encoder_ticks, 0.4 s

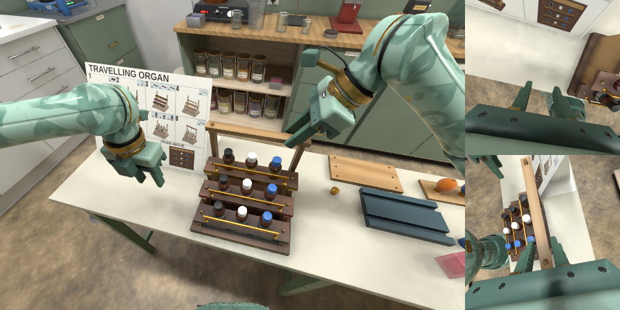R joints 72 42 -44 118 126 -115 28, 465 -130 236, 11 47 -88, 97 -23 0, 32. L joints 95 51 -89 123 120 -108 93, 420 203 130, -1 0 -100, -23 -97 0, 41. Torso joints 268. Base. Head 0 50. Camera 172 0 519, 64 0 -77, 0 -100 0
2870,2528,1551,3387,3485,734,2368,32,3128,2633,1034,3445,3414,819,3103,41,268,0,0,2048,2048,2616

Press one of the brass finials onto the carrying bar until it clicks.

2922,2586,1545,3414,3543,729,2424,32,3128,2633,1034,3445,3414,819,3103,41,268,0,0,2048,2048,2616
